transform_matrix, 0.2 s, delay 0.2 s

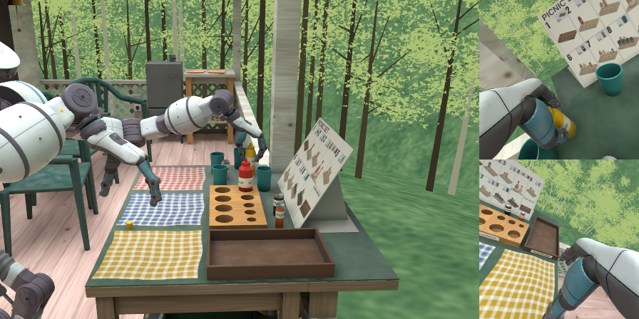R 683 -119 198, 0 0 -100, 100 0 0, 119, tips 21 -14 152, 30 130 154, 6 130 155. L 815 631 76, 0 1 -100, -95 -32 0, 33, tips 21 -31 153, 30 -84 154, 6 -84 154. Base. Camera 1215 -1056 633, -24 92 -31, 97 26 1
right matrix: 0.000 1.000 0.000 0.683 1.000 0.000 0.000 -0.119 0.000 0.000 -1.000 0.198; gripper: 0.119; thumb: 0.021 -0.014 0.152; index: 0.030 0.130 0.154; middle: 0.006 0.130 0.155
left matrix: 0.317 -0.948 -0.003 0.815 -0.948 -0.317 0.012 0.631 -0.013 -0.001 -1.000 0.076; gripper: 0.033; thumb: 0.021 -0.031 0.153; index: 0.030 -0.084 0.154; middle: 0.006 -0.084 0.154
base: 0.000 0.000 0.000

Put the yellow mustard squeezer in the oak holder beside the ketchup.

left matrix: 0.317 -0.948 -0.003 0.815 -0.948 -0.317 0.013 0.631 -0.013 -0.001 -1.000 0.079; gripper: 0.019; thumb: 0.022 -0.041 0.151; index: 0.030 -0.077 0.153; middle: 0.005 -0.079 0.153
